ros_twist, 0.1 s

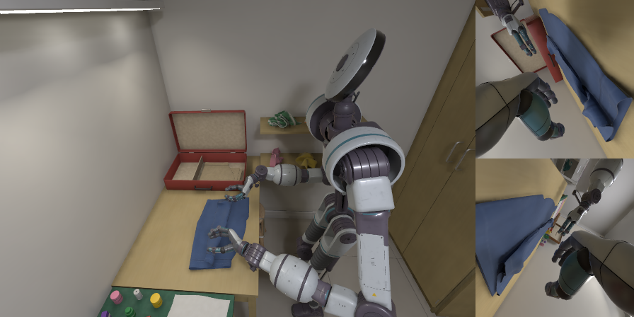R 539 -158 119, 98 14 -11, -14 99 -1, 53, tips 21 21 153, 30 94 155, 6 94 154. L 578 180 110, 98 8 -18, -9 100 -1, 52, tips 21 -22 153, 30 -94 155, 6 -94 155. Base. Camera 337 835 1056, 11 -82 -56, -99 -9 -6

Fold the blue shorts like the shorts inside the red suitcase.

right_twist: {linear: {x: 0.000, y: 0.000, z: 0.000}, angular: {x: 0.00, y: 0.00, z: 0.00}}
right_gripper: {position: 0.053}
right_thumb: {thumb_x: 0.000, thumb_y: 0.000, thumb_z: 0.000}
right_index: {index_x: 0.000, index_y: 0.000, index_z: 0.000}
right_middle: {middle_x: 0.000, middle_y: 0.000, middle_z: 0.000}
left_twist: {linear: {x: 0.000, y: 0.000, z: 0.000}, angular: {x: 0.00, y: 0.00, z: 0.00}}
left_gripper: {position: 0.052}
left_thumb: {thumb_x: 0.000, thumb_y: 0.000, thumb_z: 0.000}
left_index: {index_x: 0.000, index_y: 0.000, index_z: 0.000}
left_middle: {middle_x: 0.000, middle_y: 0.000, middle_z: 0.000}
cmd_vel: {linear: {x: 0.000, y: 0.000}, angular: {z: 0.00}}
